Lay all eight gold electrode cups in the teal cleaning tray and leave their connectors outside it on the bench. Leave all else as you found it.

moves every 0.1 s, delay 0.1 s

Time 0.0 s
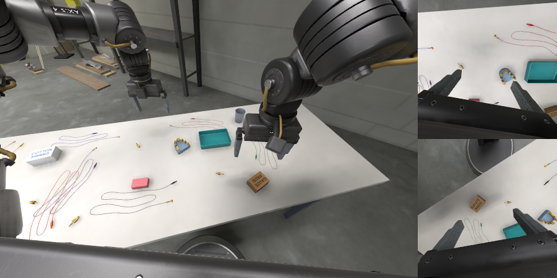C548 R533583308500600500400500508110e594501303 L441592371500600500600500492110e407509320 E504548

hold
R500497500 L500497500
R500490500e500491500 L500490500e500491500
R500481500e500482500 L500482500e500482500
R500475499e500476499 L500475499e500476500
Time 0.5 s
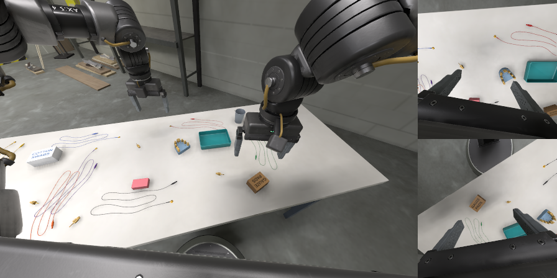C548 R533582308500600500400500508110e594502303 L441591371500600500600500492110e407510320 E504548

R500474499e500475498 L500474499e501476499
R500476500e500477499 L500476499e501477499
R500479500e500479500 L500478500e500478500
R500484500e499482503 L500483500e499481501
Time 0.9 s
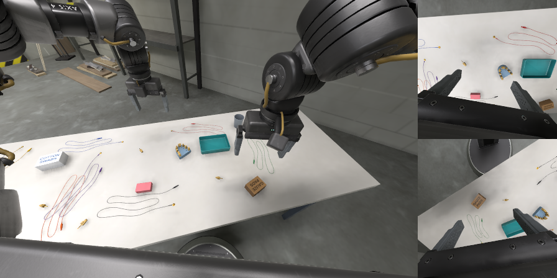C548 R533581308500600500400500508110e594501302 L441590371500600500600500492110e408509320 E504548

R500491500e499488503 Le499488502
L500498500
hold
R500500500
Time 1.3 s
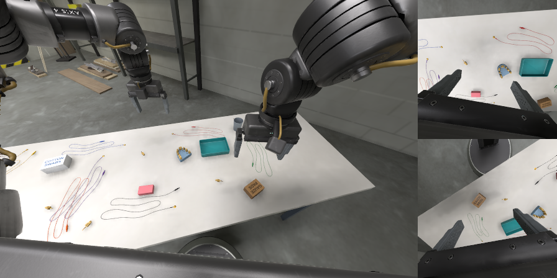C548 R533584308500600500400500508110e594502303 L441592371500600500600500492110e407509320 E504548

hold
hold
E507499
E529497
E558495
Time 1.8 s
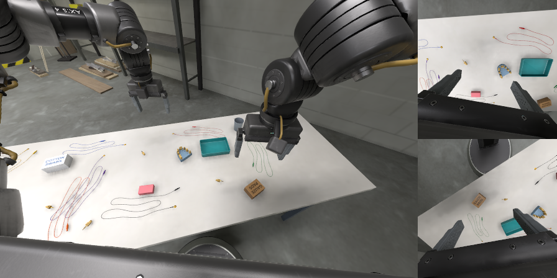C548 R534583307500600500400500509110e595502302 L443592372500600500600500491110e408509321 E505548

E580493
E579493
E557495
hold
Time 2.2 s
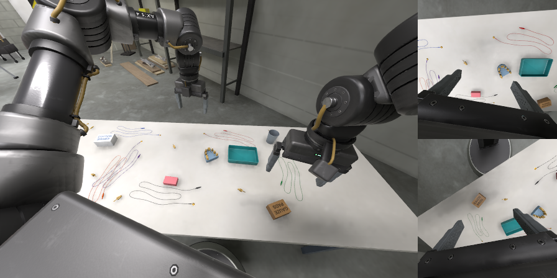C547 R555584293500600500408500538110e612502270 L487592382500600500592500462110e439510343 E522546

hold
hold
hold
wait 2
R513504504500503500460e505496491 L487506503500500500460
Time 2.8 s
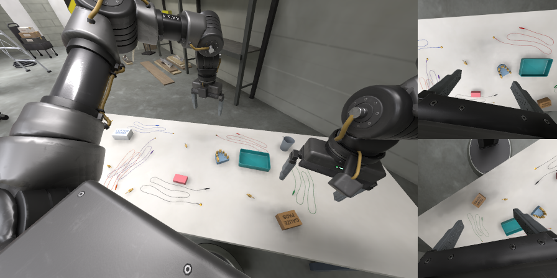C546 R560584288500600500411500545110e614502262 L498592382500600500589500455110e447510347 E526546

R527508508500508500460e510493482 L473512506500500500460
R541511512500519500460e517497479 L456518510500500500460
R548513514500530500460e522508482 L447521513500501500460
R553515516500538500460e522509483 L440525515500501500460
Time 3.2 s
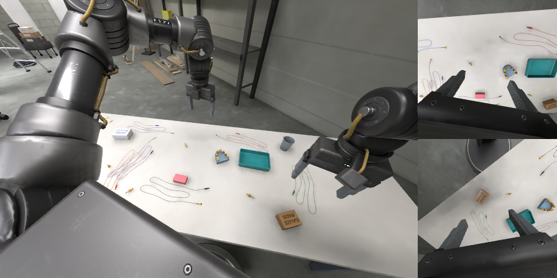C546 R569587291500600500417500556084e618501256 L488597384500600500589500455087e439512349 E526546

R554516516500541499460e519510485 L440526514500502500460
R555515516500542499467e518512488 L440526514500502500463e456522500
R554516516500543499500e518518491 L439525514e459526500
R554516516501542499500e517519493 L439525515e463523497
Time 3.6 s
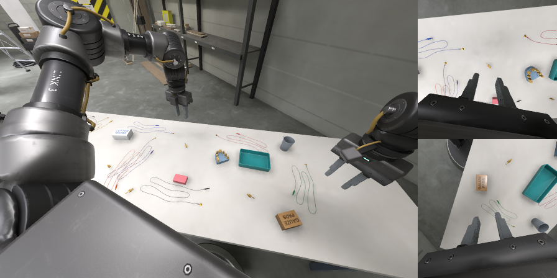C546 R591593298499600499459500591027e627505250 L464607390500600500588500453030e421519349 E526546

R554516516501542499500e515519495 L439526515500501500500e465525496
R554515516500542499500e512518498 L440526515e469524495
R554516516500542500500e510519502 L440527514501502501500e472527494
R554516516500540499500 L443529513e477527496
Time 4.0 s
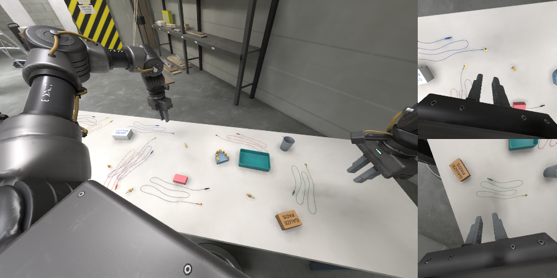C546 R613599304500600500518500598022e633513248 L439618397501600499588499452022e406529348 E526546

R552515516500536499500 L449532512e483528498
R543513514500524499500 L466532509500500500500e492526501
R533510511501513499500 L482529505
R519506506501505499500 L494518501
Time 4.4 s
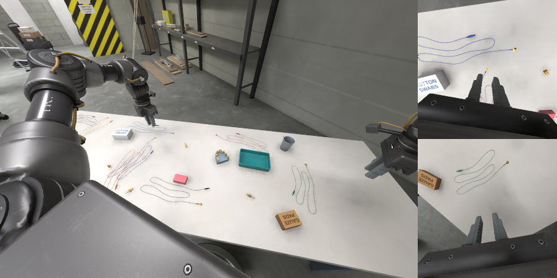C546 R634606310499600499562501579022e635520251 L419631402500600500587500451022e399541347 E526546

hold
L500499499
hold
hold
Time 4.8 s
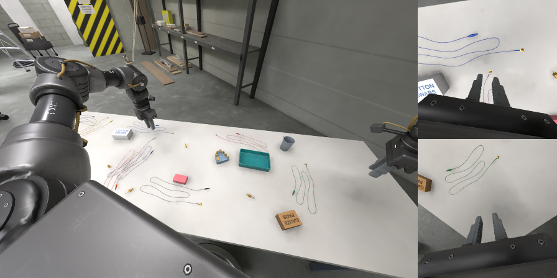C546 R639607311500600500565500576022e635522252 L417635402500600500587500450022e399543347 E526546

hold
L500510495500504500500
L499519490500508500500e492512497
L497525487500512500500e490517496
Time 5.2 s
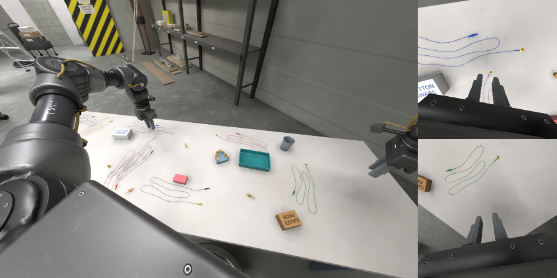C546 R639607311500600500565500576022e635522252 L417636401500600500586500449022e398544347 E526546

L497526487500513500500e488517495
L498526489500510500500e491518496
R501500500 L499523492500507500500
L499518496
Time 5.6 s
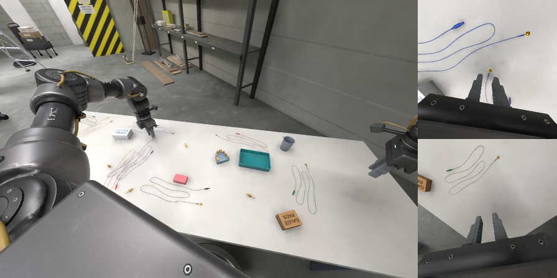C546 R639607311500600500565500576022e635522252 L416647396500600500577500436022e395551346 E526546

L500513499
hold
hold
hold
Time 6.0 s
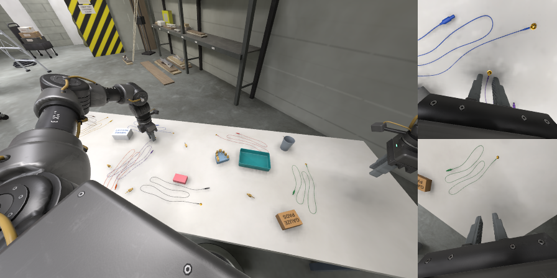C546 R639606312500600500565500576022e635521252 L416652396500600500575500434022e395554346 E526546

L500503500500500500478
hold
hold
hold
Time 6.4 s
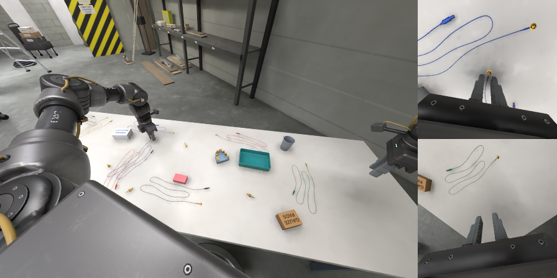C546 R639606312500600500565500576022e635521252 L416652396500600500575500434015e394554346 E526546

hold
hold
hold
hold
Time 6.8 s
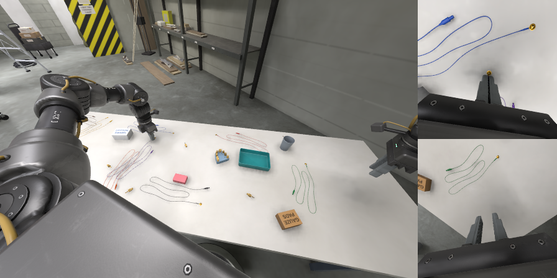C546 R639606312500600500565500576022e634521252 L416652396500600500575500434001e394554346 E526546

L499489500
L499474500500501500500
L500455498500502500500
L500444492500503500500
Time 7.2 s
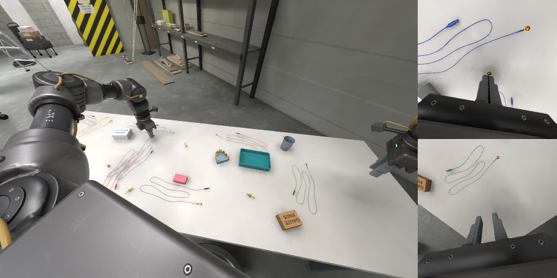C546 R639606311500600500565500576022e635521251 L416645395500600500574500433001e393551344 E526546

L500443480500504500500e480475484
L501451467500507500500e474476478
L505470454500509500500e472483475
L514488446499510500500
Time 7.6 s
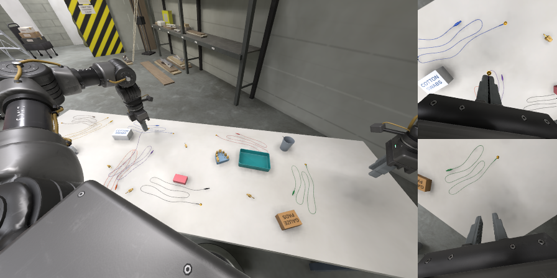C546 R639607311500600500565500576022e635522252 L416625386500600501569501427001e385542338 E526546

L532497452499510500500
L550499465499510500500
L561500479499510501500
L566500488499510500500e544485530
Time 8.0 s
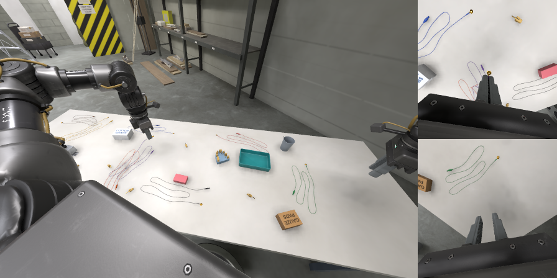C546 R639607312500600500565500576022e635522252 L431623369500600501558501418001e381540335 E526546

L566500492499510500500e549485530
L566500492499510499500e553486528
L566500492499510499500
L566500493499510499500
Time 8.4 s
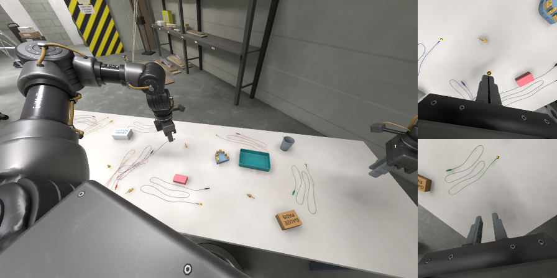C546 R639607311500600500565500576022e635522252 L457623365500600500546501411001e400534346 E526546

L566500494500510500500
L565500494500510500500
L565500493500510499500e561496510
L565500493500510499500e561496506
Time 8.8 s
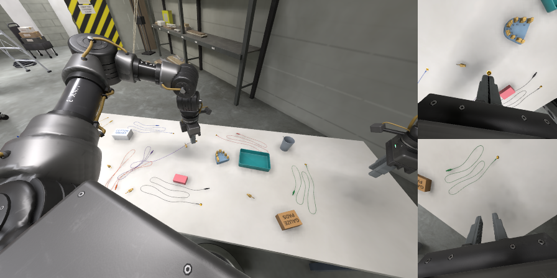C546 R639607311500600500565500576022e635522252 L484623362499600500533500405001e425532354 E526546

L564500493500510499500e562498502
L565500494500510500500
L565500494500510500500
L565499494500510499500
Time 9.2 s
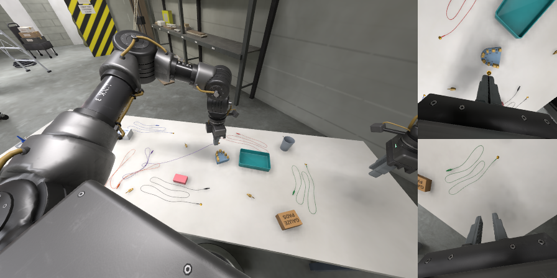C546 R639607312500600500565500576022e635522252 L511623360499600500519500402001e451531355 E526546

L564500493501510499500
L563501493501510500500e562502480
L563504494500510500500e565504474
L562509495500509499500
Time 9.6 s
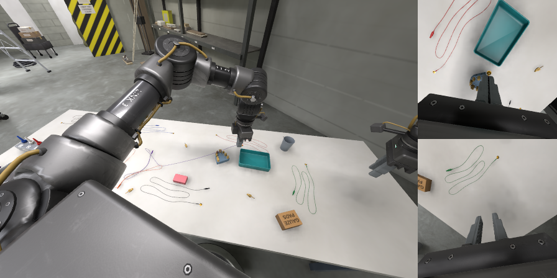C546 R639607311500600500565500576022e635522252 L537623357499600500504500400001e477533349 E526546

L553522495501507499500
L541534496501505499500
L523537498
L508533501
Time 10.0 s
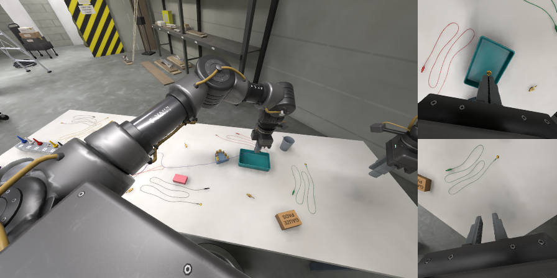C546 R639607312500600500565500576022e634522252 L557633354500600499495499400001e500541338 E526546

L499520502
hold
hold
hold
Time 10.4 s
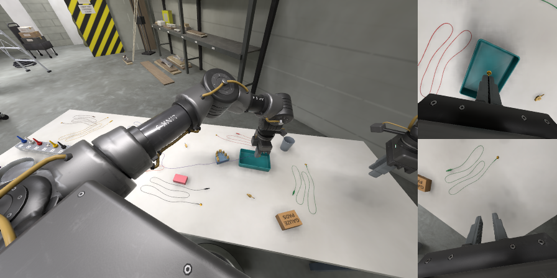C546 R639607311500600500565500576022e635522252 L558640354500600500495500400001e503548336 E526546

hold
L499508500
L498516500
L497520500
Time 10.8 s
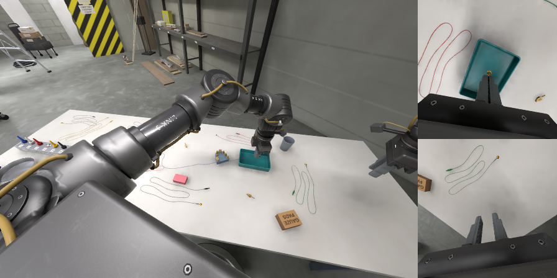C546 R639607312500600500565500576022e635522252 L558642355500600500495500400001e503549336 E526546

L498518500
L499515500
L499512499500500501521
L499506500
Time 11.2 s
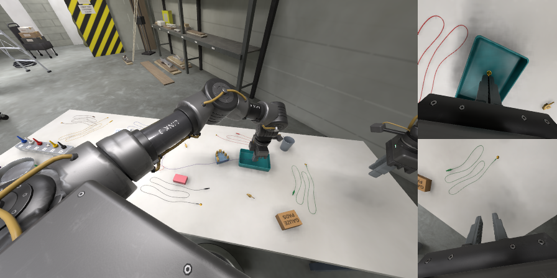C546 R639607311500600500565500576022e635522252 L557649355500600500495500400001e503554336 E526546

hold
hold
hold
hold
hold
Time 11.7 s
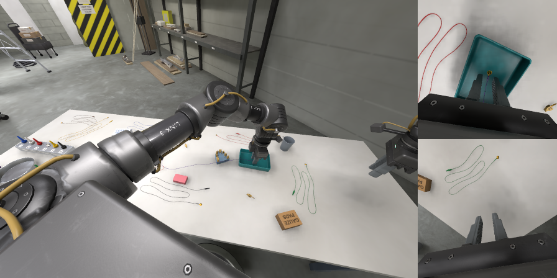C546 R639607311500600500565500576022e635522252 L557650355499600500495500400022e504555336 E526546

hold
L500486500
L499471500
L496454501500501499500
L490446502
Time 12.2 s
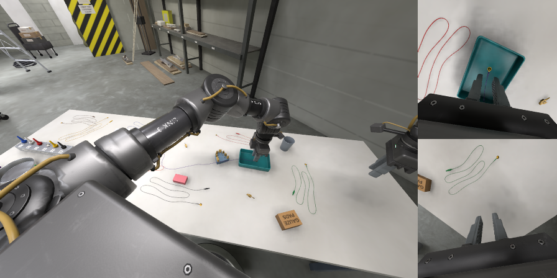C546 R639607311500600500565500576022e635522252 L557643355500600500495500400022e503551336 E526546

L477445507500502500500
L463454512
L450469517500502500500e449470523
L441484520500502500500e443480524
